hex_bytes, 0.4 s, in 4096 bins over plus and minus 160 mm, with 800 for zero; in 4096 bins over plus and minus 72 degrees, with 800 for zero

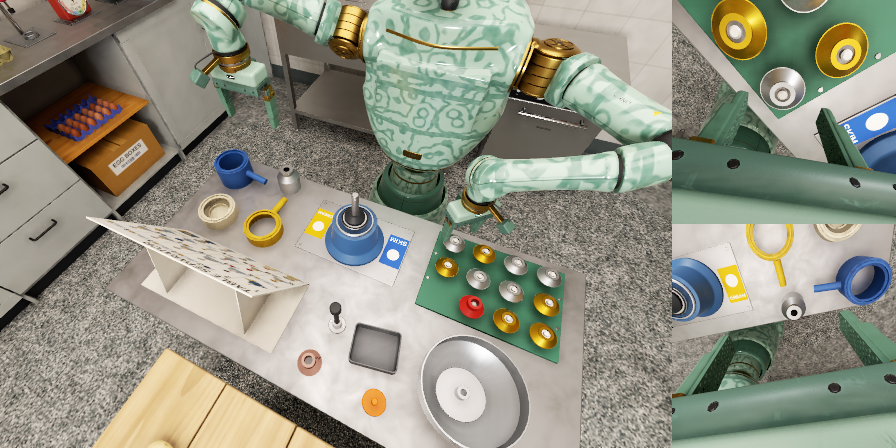R -209 433 607, 1 100 0, -90 1 43, 110. L 296 681 438, 0 100 1, -96 0 -29, 73. Base. Camera 758, -3 82 57, 100 4 0

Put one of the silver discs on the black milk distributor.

80080080080080080000080C7E5833800800800570800800800
